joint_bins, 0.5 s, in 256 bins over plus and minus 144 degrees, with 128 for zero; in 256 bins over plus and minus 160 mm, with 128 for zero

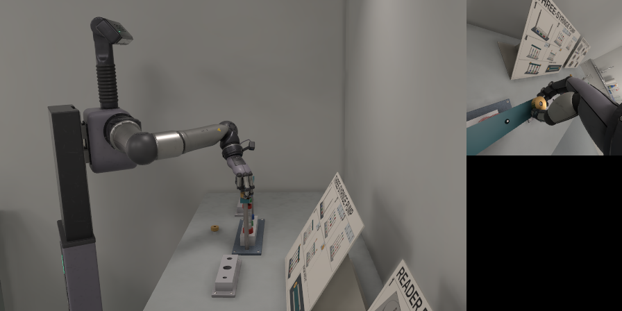R joints 89 98 92 119 -124 -104 108, 355 -458 187, 1 0 -100, -2 -100 0, 21, tips 12 22 104, 20 56 105, 5 56 105, -8 35 48. Torso joints 805. Base. Camera -210 -1712 604, 38 90 -21, 92 -40 -4

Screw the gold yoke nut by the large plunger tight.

128 128 128 128 128 128 129 49 127 118 131 129 132 129 128 133 130 128 129 127 128 128 128 128
